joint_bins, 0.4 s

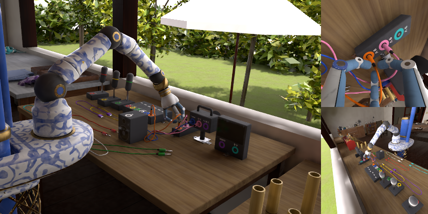R joints -11 55 -13 79 -28 38 86, 675 -84 832, 24 -44 -86, 43 -75 50, 18, tips 0 -16 132, 14 8 133, -15 9 132. Torso joints 515. Base. Camera -429 -1058 1376, 67 68 -31, 72 -69 5

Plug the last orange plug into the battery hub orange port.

122 101 125 153 127 130 127 51 128 126 128 130 129 128 127 129 128 128 128 128 128
